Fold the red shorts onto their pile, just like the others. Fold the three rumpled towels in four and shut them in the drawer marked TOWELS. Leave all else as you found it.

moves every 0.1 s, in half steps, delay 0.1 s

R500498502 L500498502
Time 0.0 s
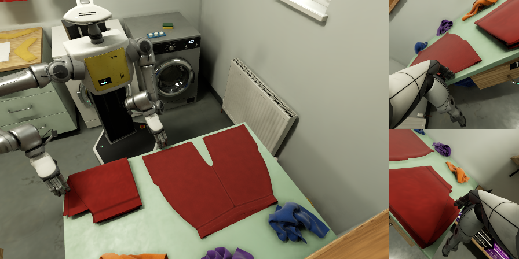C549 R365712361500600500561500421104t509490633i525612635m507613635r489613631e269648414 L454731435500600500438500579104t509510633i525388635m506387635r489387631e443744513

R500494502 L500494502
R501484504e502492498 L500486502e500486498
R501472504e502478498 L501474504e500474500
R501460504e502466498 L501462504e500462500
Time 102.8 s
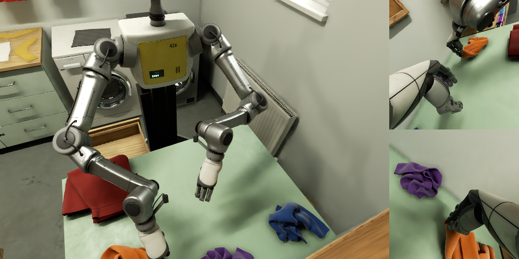C549 R479713293503600493547492412000t516538635i525551635m508553636r489552632e394658372 L515693346500600500529500596050t513482634i524416635m507417636r489416631e574664439

Rt507547475
Rt507547475
Rt507547475
Rt507547475
Rt507547475
R498490502t507547475 L504498507500502500500
R496476503498498498500t507547475 L509496513498504500500
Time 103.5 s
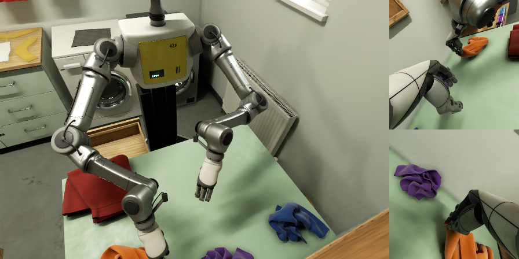C549 R479711293504600492547491412000t516538635i525551635m508553636r489552632e393657372 L515693346500600500529500596050t513482634i524416635m507417636r489416631e574664439

R493456504495498497500t507547475 L514494522496504503500
R491440504495498497500t507547475 L518492531494504503500
R489428506493496497500t507547475 L523490536494506503500
R489420506493496495500t507547475 L525488536494506503500
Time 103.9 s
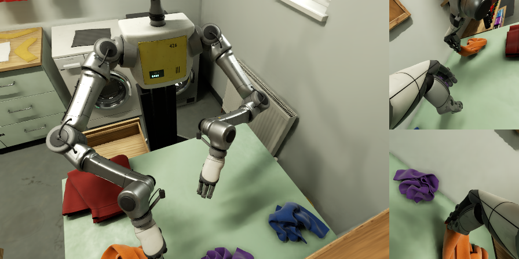C549 R478705293505599490547489413000t516538635i525551635m508553636r489552632e389655372 L517693349499600498531502595050t513482634i524416635m507417636r489416631e578665444

R489418508493496495500t507547475 L528490537494508503500
R490418510493496495500t507547475 L528490537494508503500e536496540
R490418512491496496500t507547475 L526490538494508503500
R492420512491496496500t507547475e477464496 L526486538493506504500
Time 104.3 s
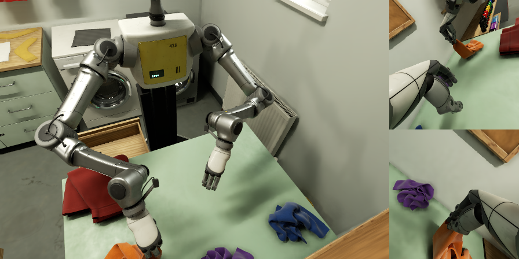C549 R476687294509598485549482415000t516538635i525551635m508553636r489552632e383649372 L523690357497600493536507593050t513482634i524416635m507417636r489416631e586665452

R492422514493496495500t507547475 L524488538493506504500
R493420516493496495500t507547475 L525488536494508501500
R493420516493496495500t507547475 L523488536494508501500
R493422516493496495500t507546475 L523486534494506503500
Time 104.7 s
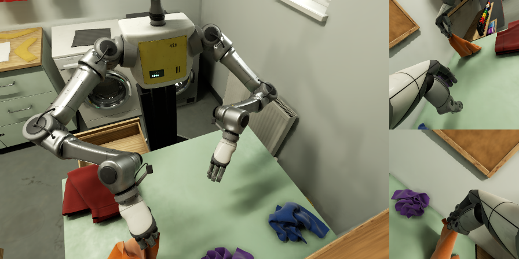C549 R474670296513597479551475418000t516538635i525551635m508553636r489552632e377642371 L528688364495599488541513590050t513482634i524416635m507417636r489416631e592665461

R493422518493496493500t507546475 L523488534495508505500
R494424520491496494500t507546475 L523486534494508503500
R498420521491496494500t507546475 L523486536493508504500
R503416524491496494500t507546475e489466498 L521484537493508505500
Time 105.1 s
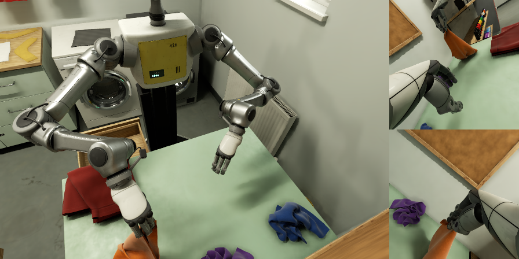C549 R473657299517595474552469420000t516538635i525551635m508553636r489552632e373636372 L532686369492598485545517588050t513482634i524416635m507417636r489416631e598663470

R508412529490496492500t507546475e493466497 L521484537493508505500
R512412532488496492500t507546475e497470496 L521484537493506505500
R516416538488494492500t507546475 L521484537493506505500
R520420539490494492500t507546475 L521484533491508506500
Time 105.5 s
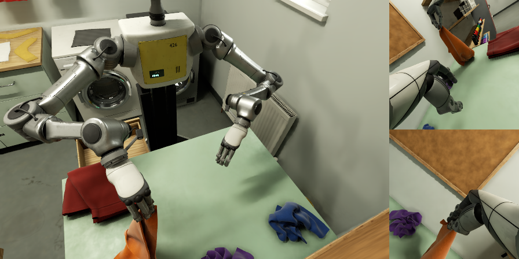C549 R474637304523591467552459425000t516538635i525551635m508553636r489552632e370629372 L537682377487597479549524584050t513482634i524416635m507417636r489416631e603661480

R520428541491496494500t507546475 L520484529491508506500
R523438544491496494500t507546475 L518486529493508505500
R523452546490496492500t507546475 L515488526493506505500
R524466548490494492500t507546475 L512490520494506503500
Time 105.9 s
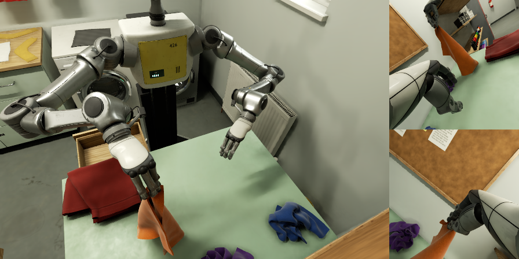C549 R479622312529587461552451430000t516538635i525551635m508553636r489552632e371625371 L541679383482595474552531579050t513482634i524416635m507417636r489416631e607658490

R524478550493494493500t507546475 L511490516494504503500
R526482552495494495500t507546475 L509492515494504503500
R532484559495494497500t507546475 L509494515496502503500
R537484564495494497500t507546475 L509492515496502503500
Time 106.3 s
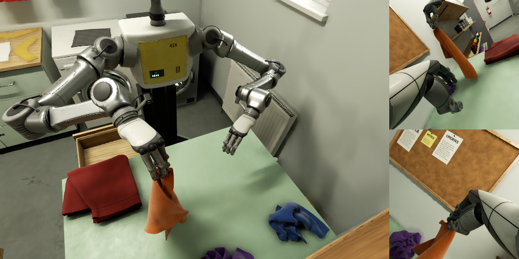C549 R485617322535584458552445435000t516538635i525551635m508553636r489552632e373626370 L543677386479593470554536576050t513482634i524416635m507417636r489416631e609655497

R540488570495496497500t507546475 L509492513496502503500
R543490573495496497500t507546475e544506485 L508494511496502503500
R543492573495494497500t507546475e542502486 L506496509496502503500
R542492571497494496500t507546475 L504496507496502503500
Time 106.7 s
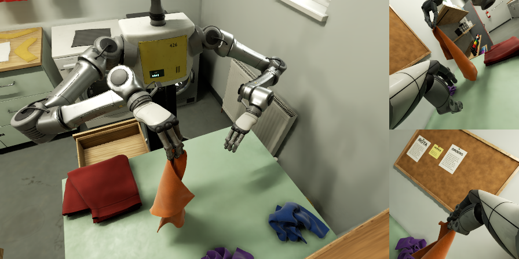C549 R493614335538581456553441439000t516538635i525551635m508553636r489552632e380628367 L545676389477592468554539574050t513482634i524416635m507417636r489416631e610653500

R537498564497496496500t507546475 L501498506496502503500
R530496551t507546475
R519498533500498498500t507546475 L500498502498500502500
R507496515t507546475 L498498502
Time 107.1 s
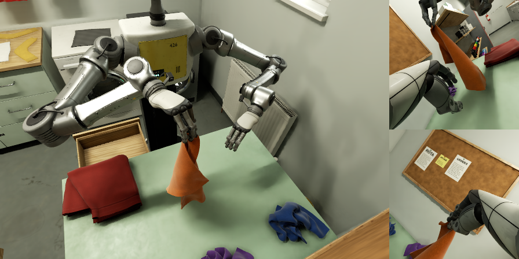C549 R502613348541579455553439442000t516538635i525551635m508553636r489552632e390629365 L546676389475591467555542573050t513482634i524416635m507417636r489416631e610652503

R499498506500498500500t507546475
Rt507546475
Rt507546475
Rt507546475
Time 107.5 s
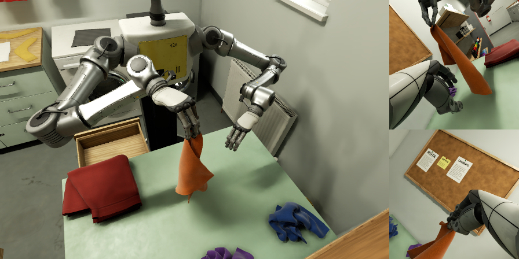C549 R503613350542579455554439442000t516538635i525551635m508553636r489552632e391629364 L546676390474591466554542573050t513482634i524416635m507417636r489416631e610652503

Rt507546475
R496498501t507546475 L496498501
R494498501t507546475
Rt507546475
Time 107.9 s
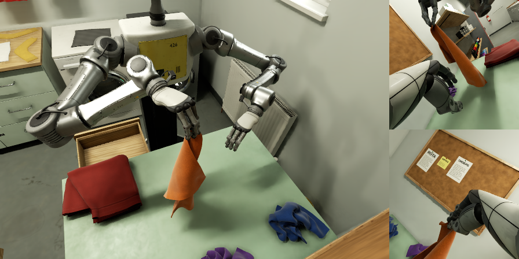C549 R503613350542579455554439442000t516538635i525551635m508553636r489552632e391629364 L546676389474591466554542573050t513482634i524416635m507417636r489416631e610653503

Rt507546475
Rt507546475
Rt507546475
Rt507546475
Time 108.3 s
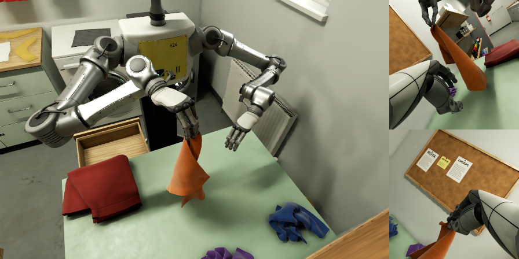C549 R503613350542579455554439442000t516538635i525551635m508553636r489552632e391629364 L546676389474591466554542573050t513482634i524416635m507417636r489416631e610653503

Rt507546475
Rt507546475
Rt507546475
Rt507546475
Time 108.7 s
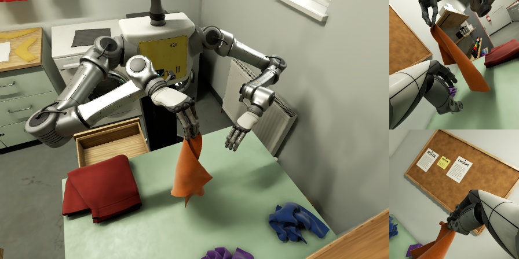C549 R503613350542579455554439442000t516538635i525551635m508553636r489552632e391629364 L546676389474591466554542573050t513482634i524416635m507417636r489416631e610653503

Rt507546475
Rt507546475
Rt507546475
Rt507546475
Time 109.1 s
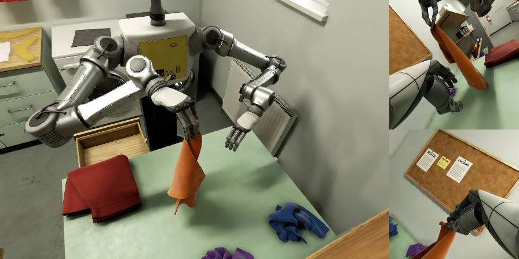C549 R503613350542579455554439442000t516538635i525551635m508553636r489552632e391629364 L546676389474591466554542573050t513482634i524416635m507417636r489416631e610653503

Rt507546475
Rt507546475
Rt507546475
Rt507546475
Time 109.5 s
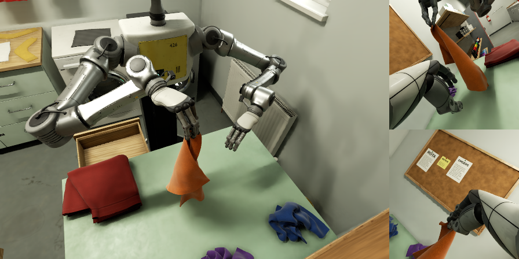C549 R503613350542579455554439442000t516538635i525551635m508553636r489552632e391629364 L546676389474591466554542573050t513482634i524416635m507417636r489416631e610653503

Rt507546475
Rt507546475
Rt507546475
Rt507546475
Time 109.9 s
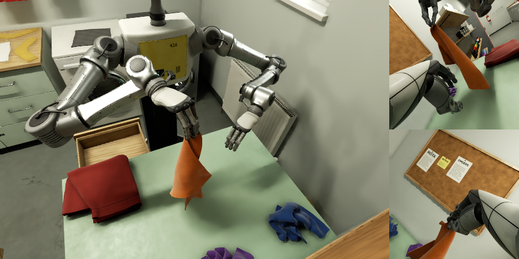C549 R503613350542579455554439442000t516538635i525551635m508553636r489552632e391629364 L546676389474591466554542573050t513482634i524416635m507417636r489416631e610653503

Rt507546475
Rt507546475
Rt507546475
Rt507546475
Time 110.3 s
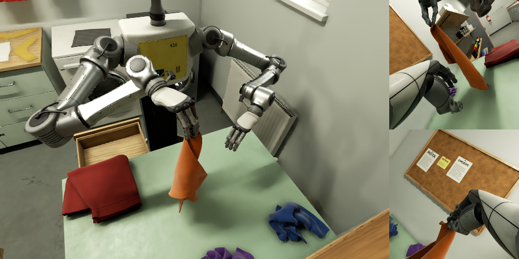C549 R503613350542579455554439442000t516538635i525551635m508553636r489552632e391629364 L546676389474591466554542573050t513482634i524416635m507417636r489416631e610653503

Rt507546475
Rt507546475
Rt507546475
Rt507546475
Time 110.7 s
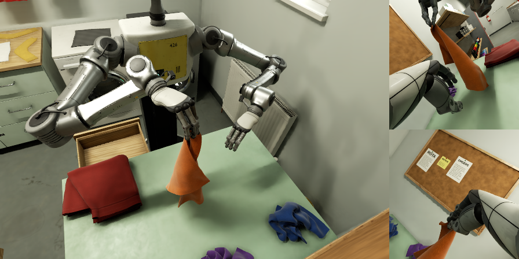C549 R503613350542579455554439442000t516539635i525551635m508553636r489552632e391629364 L546676389474591466554542573050t513482634i524416635m507417636r489416631e610653503

Rt507546475
Rt507546475
Rt507546475
Rt507546475
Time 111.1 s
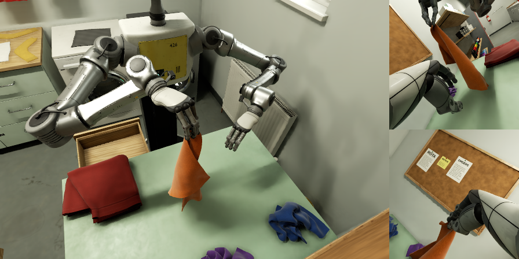C549 R503613350542579455554439442000t516539635i525551635m508553636r489552632e391629364 L546676389474591466554542573050t513482634i524416635m507417636r489416631e610653503

Rt507546475
Rt507546475
Rt507546475
Rt507546475
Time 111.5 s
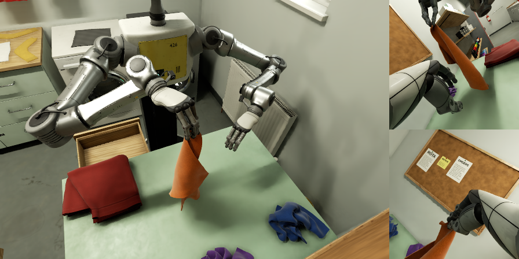C549 R503613350542579455554439442000t516539635i525551635m508553636r489552632e391629364 L546676389474591466554542573050t513482634i524416635m507417636r489416631e610653503

Rt507546475
Rt507546475
Rt507546475
Rt507546475
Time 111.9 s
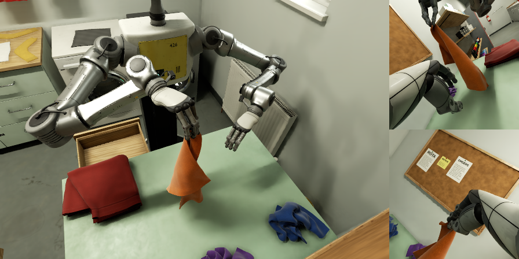C549 R503613350542579455554439442000t516539635i525551635m508553636r489552632e391629364 L546676389474591466554542573050t513482634i524416635m507417636r489416631e610653503

Rt507546475
Rt507546475
Rt507546475
Rt507546475
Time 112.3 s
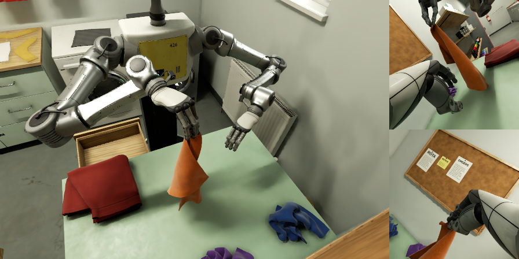C549 R503613350542579455554439442000t516539635i525551635m508553636r489552632e391629364 L546676389474591466554542573050t513482634i524416635m507417636r489416631e610653503

Rt507546475
Rt507546475
Rt507546475
Rt507546475
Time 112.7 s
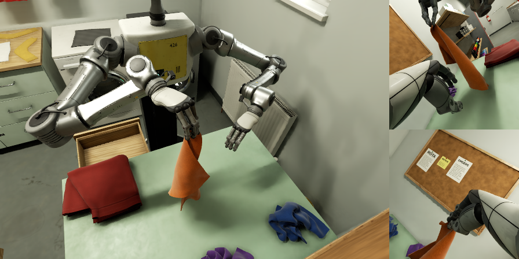C549 R503613350542579455554439442000t516539635i525551635m508553636r489552632e391629364 L546676389474591466554542573050t513482634i524416635m507417636r489416631e610653503

Rt507546475
Rt507546475
Rt507546475
Rt507546475
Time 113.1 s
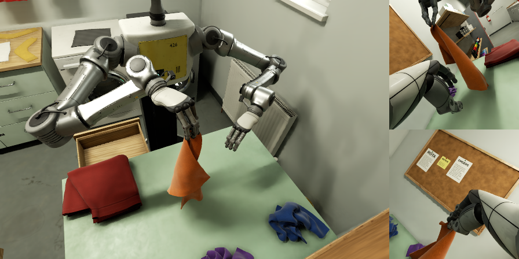C549 R503613350542579455554439442000t516539635i525551635m508553636r489552632e391629364 L546676389474591466554542573050t513482634i524416635m507417636r489416631e610653503

Rt507546475
Rt507546475
Rt507546475
Rt507546475
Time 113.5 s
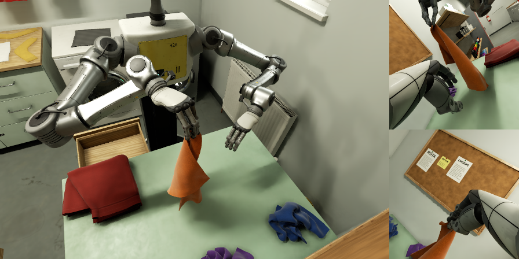C549 R503613350542579455554439442000t516539635i525551635m508553636r489552632e391629364 L546676389474591466554542573050t513482634i524416635m507417636r489416631e610653503

Rt507546475
Rt507546475
Rt507546475
Rt507546475
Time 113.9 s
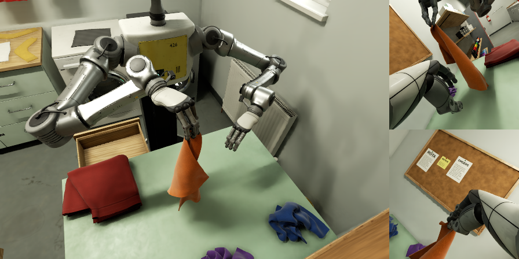C549 R503613350542579455554439442000t516539635i525551635m508553636r489552632e391629364 L546676389474591466554542573050t513482634i524416635m507417636r489416631e610653503

Rt507546475
Rt507546475
Rt507546475
Rt507546475
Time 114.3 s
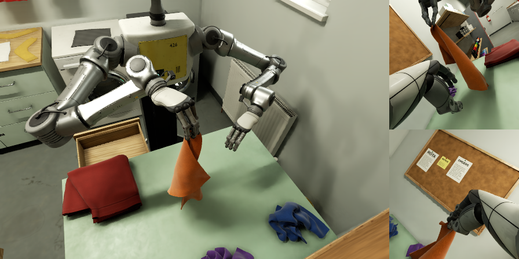C549 R503613350542579455554439442000t516539635i525551635m508553636r489552632e391629364 L546676389474591466554542573050t513482634i524416635m507417636r489416631e610653503

Rt507546475
Rt507546475
Rt507546475
Rt507546475
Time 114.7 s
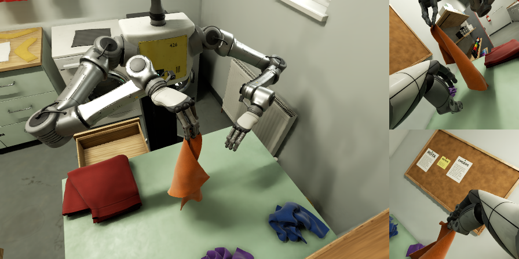C549 R503613350542579455554439442000t516539635i525551635m508553636r489552632e391629364 L546676389474591466554542573050t513482634i524416635m507417636r489416631e610653503

Rt507546475
Rt507546475
Rt507546475
Rt507546475
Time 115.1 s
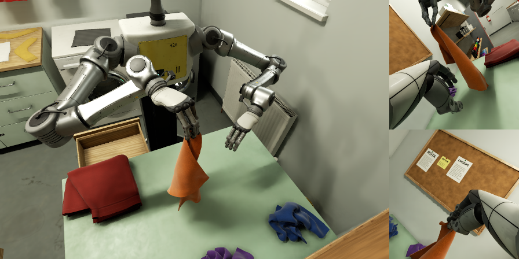C549 R503613350542579455554439442000t516539635i525551635m508553636r489552632e391629364 L546676389474591466554542573050t513482634i524416635m507417636r489416631e610653503

Rt507546475
Rt507546475
Rt507546475
Rt507546475
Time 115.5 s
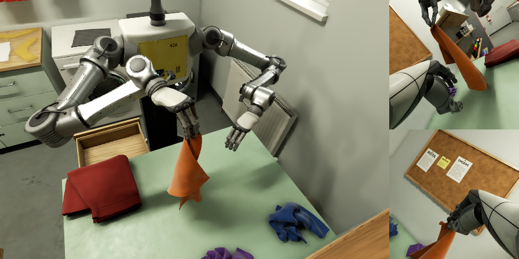C549 R503613350542579455554439442000t516539635i525551635m508553636r489552632e391629364 L546676389474591466554542573050t513482634i524416635m507417636r489416631e610653503

Rt507546475
Rt507546475
Rt507546475
Rt507546475
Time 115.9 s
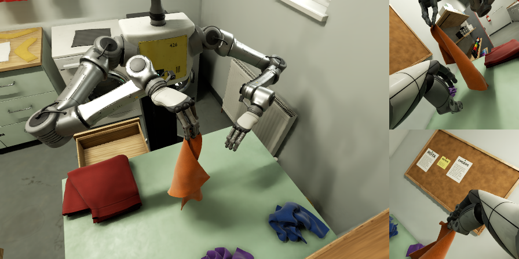C549 R503613350542579455554439442000t516539635i525551635m508553636r489552632e391629364 L546676389474591466554542573050t513482634i524416635m507417636r489416631e610653503

Rt507546475
Rt507546475
Rt507546475
Rt507546475
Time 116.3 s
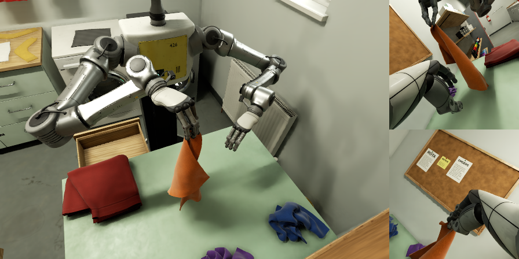C549 R503613350542579455554439442000t516539635i525551635m508553636r489552632e391629364 L546676389474591466554542573050t513482634i524416635m507417636r489416631e610653503

Rt507546475
Rt507546475
Rt507546475
Rt507546475
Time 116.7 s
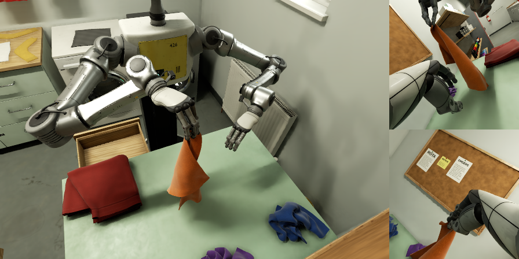C549 R503613350542579455554439442000t516539635i525551635m508553636r489552632e391629364 L546676389474591466554542573050t513482634i524416635m507417636r489416631e610653503

Rt507546475
Rt507546475
Rt507546475
Rt507546475
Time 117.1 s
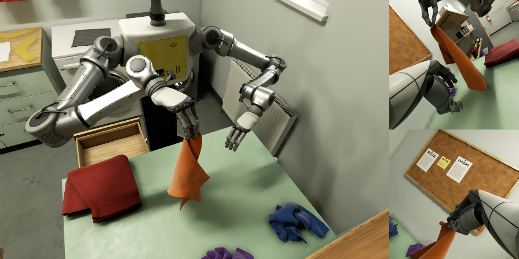C549 R503613350542579455554439442000t516539635i525551635m508553636r489552632e391629364 L546676389474591466554542573050t513482634i524416635m507417636r489416631e610653503

Rt507546475
Rt507546475
Rt507546475
Rt507546475 L498496498t500497500i500503500m500504500r500503500
Rt507546475 L498492490505496503500t501495500i500505500m500505500r500505500
Rt507546475 L498486480508492509500
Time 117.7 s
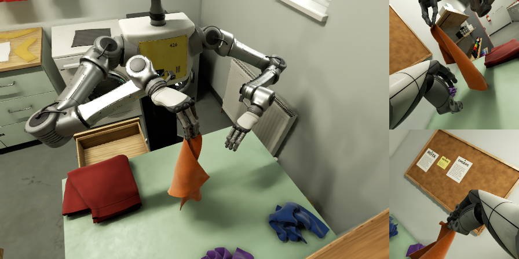C549 R503613350542579455554439442000t516539635i525551635m508553636r489552632e391629364 L546676389474591466554542573049t513482634i524416635m507417636r489416631e610653503

Rt507546475 L498480470511490514500i500502500m500501500
Rt507546475 L497476464513488516500t501489498i500506499m500504499
Rt507546475 L496476460516486517500t500501500i501500500m499500500
Rt507546475 L496476460516484517500t500501500i501500500
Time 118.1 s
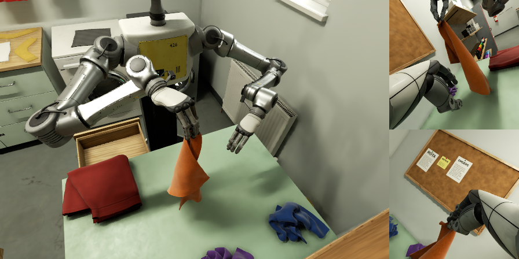C549 R503613350542579455554439442000t516539635i525551635m508553636r489552632e391629364 L546672383468590472545541579038t514476634i524421635m507422635r489420631e609653496

Rt507546475 L494476460514484518500t499505501i500498501m500498500
Rt507546475 L494476460514484518500
Rt507546475 L493478463516484517500
Rt507546475 L493478465516484517500
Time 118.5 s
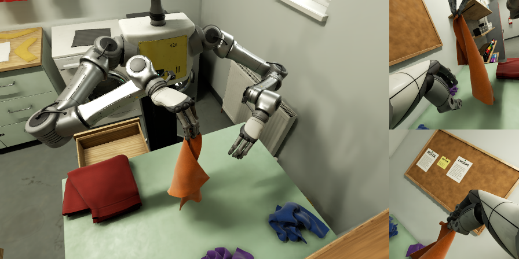C549 R503613350542579455554439442000t516539635i525551635m508553636r489552632e391629364 L545668376460589477533537587039t514477634i525421635m506421635r489420631e608654487

Rt507546475 L494482469516484517500
Rt507546475 L492484471514484518500
Rt507546475 L490484471512482520500
Rt507546475 L489486474512482520500
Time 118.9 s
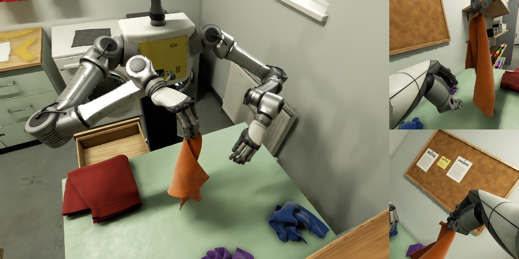C549 R502613350542579455554439442000t516539635i525551635m508553636r489552632e391629364 L543664368450585483517528594040t514477634i525422636m507421635r489420631e605655479

Rt507546475 L489488476510482520500
Rt507546475 L489488476506482519500
Rt507546475 L489490478506480519500
Rt507546475 L488490478506482521500
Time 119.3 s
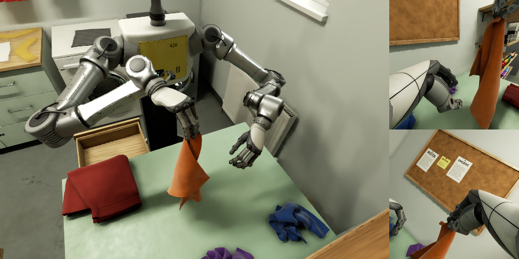C549 R502613350542579455554439442000t516539635i525551635m508553636r489552632e391629364 L541662363441579483502523597040t514477634i525422636m507421635r489420631e602658474

Rt507546475 L488490478506482521500
Rt507546475 L488490480506482521500
Rt507546475 L486492482508480521500
Rt507546475 L486492482508480521500
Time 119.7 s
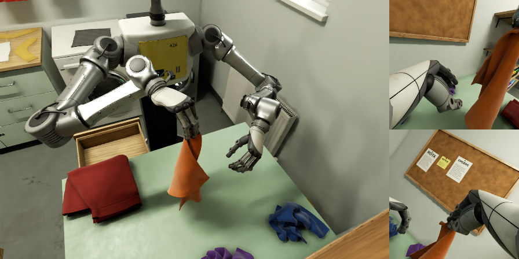C549 R502613350542579455554439442000t516539635i525551635m508553636r489552632e391629364 L539660357432570478486517598040t514477634i525422636m507421635r489420631e598663471

Rt507546475 L484492483506482521500
Rt507546475 L485494485506482521500
Rt507546475 L485496487506482519500
Rt507546475 L486496491505486517500
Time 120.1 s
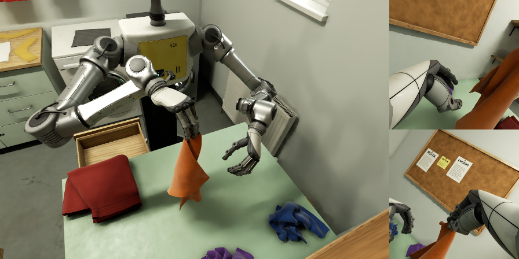C549 R502613350542579455554439442000t516539635i525551635m508553636r489552632e391629364 L536658353425561473472508596040t514477634i525422636m507421635r489420631e593669467

Rt507546475 L489498494505488513500
Rt507546475 L491498498504492507500
Rt507546475
Rt507546475
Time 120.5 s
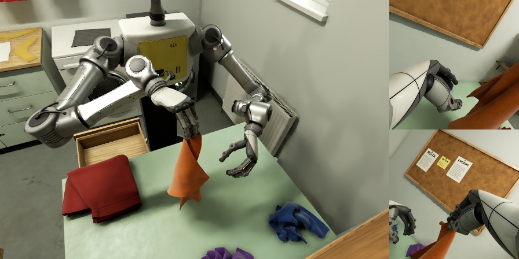C549 R502613350542579455554439442000t516539635i525551635m508553636r489552632e391629364 L533657350422553467461500592040t514477634i525422636m507421635r489420631e588673466

Rt507546475
Rt507546475
Rt507546475 L496500499t501496500i500504500m500503500r500503500
Rt507546475 L491502496498500502500t501495500i500505500m500504500r500505500
Rt507546475 L482506493m500504500r500505500
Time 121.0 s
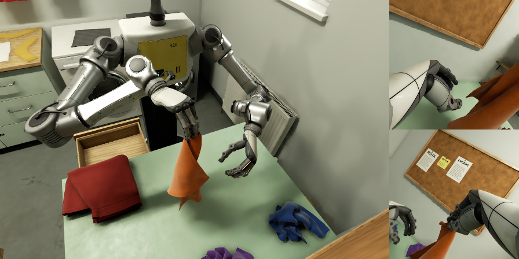C549 R502613350542579455554439442000t516539635i525551635m508553636r489552632e391629364 L532658350422553467461500592036t514475634i525423636m507423635r489422631e588673465

Rt507546475 L476512490498500502500t500493499i500505499m500501500
Rt507546475 L469514488t500501500i500501500
Rt507546475 L466516484498500502500t500501500i500499500m500501500
Rt507546475 L464514483i500498500
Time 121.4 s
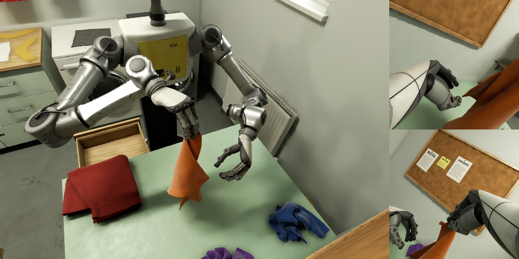C549 R502613350542579455554439442000t516539635i525551635m508553636r489552632e391629364 L527660347421552467461500592029t515471634i525428635m507425635r489426631e584676463

Rt507546475 L464516485498500502500
Rt507546475 L464514485
Rt507546475 L467512486
Rt507546475 L469510488
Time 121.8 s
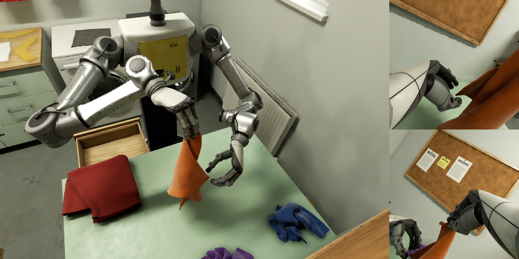C549 R502613350542579455554439442000t516539635i525551635m508553636r489552632e391629364 L520664343420550467461500592030t515473634i525426635m507426635r489426631e578680459

Rt507546475 L476508492
Rt507546475 L485504495
Rt507546475 L494500499
Rt507546475
